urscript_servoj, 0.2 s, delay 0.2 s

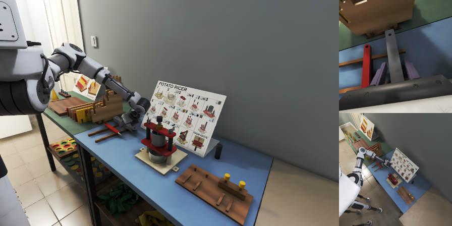R joints -40 101 124 111 -62 -92 -149, 723 103 25, 21 68 -71, 95 -30 0, 46. Torso joints 642. Base. Camera 66 -458 456, 85 37 -38, 42 -91 6
servoj([-0.7005, 1.7691, 2.1681, 1.9342, -1.0863, -1.5979, -2.5935])
rq_move(149)
set_torso([0.642])
set_base([0.000, 0.000, 0.0000])

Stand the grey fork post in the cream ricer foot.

rq_move(241)
